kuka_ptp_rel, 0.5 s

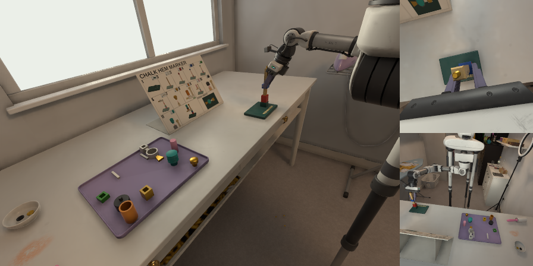R joints 116 83 -83 99 -92 72 -7, 535 -503 132, 43 -9 -90, -20 -98 0, 26. Torso joints 625. Base. Camera 368 419 436, 46 -72 -52, -87 -47 -11

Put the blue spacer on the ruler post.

PTP_REL {A1 0.12, A2 -2.41, A3 -3.14, A4 -0.35, A5 -2.87, A6 -2.46, A7 -0.47}
GRIP(38.4)
